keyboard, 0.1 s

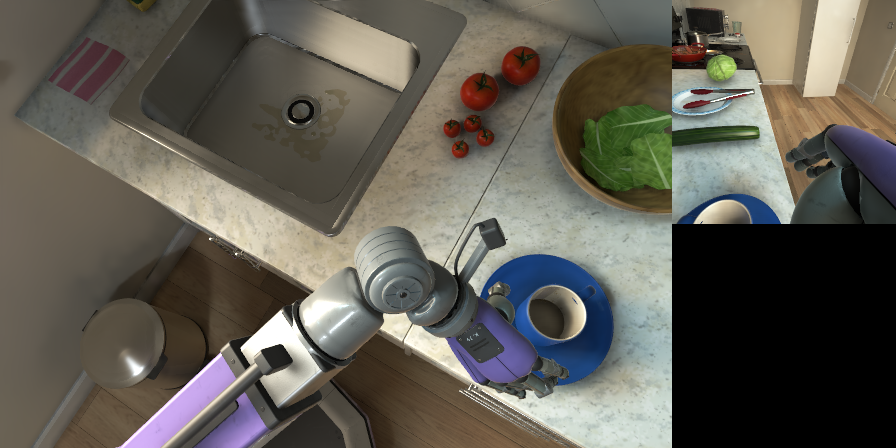R 150 658 69, 47 85 24, 46 0 -89, 93, tips 15 -10 122, 21 104 119, 4 105 123, -13 106 120, -28 101 98. Camera 858, -12 94 31, 99 13 0

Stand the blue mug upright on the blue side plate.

esc
